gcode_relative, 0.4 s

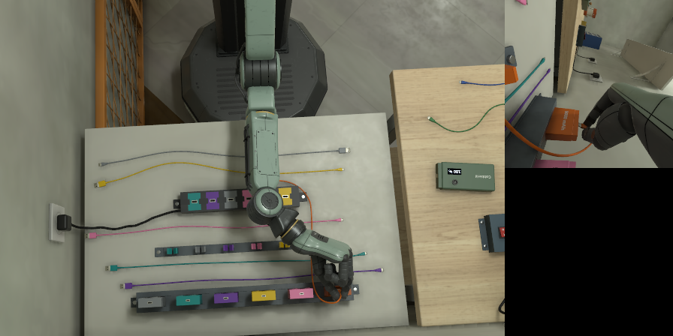R 837 138 969, 93 16 -32, -5 95 32, 0, tips 17 49 148, 22 66 150, 8 54 76, -14 51 67. Base. Camera 797 -62 2269, -20 2 -98, 6 100 0

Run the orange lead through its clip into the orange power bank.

G91 G1 X-4.3 Y0.3 Z-0.2 A-0.1 B-5.6 C0.0 S0.0
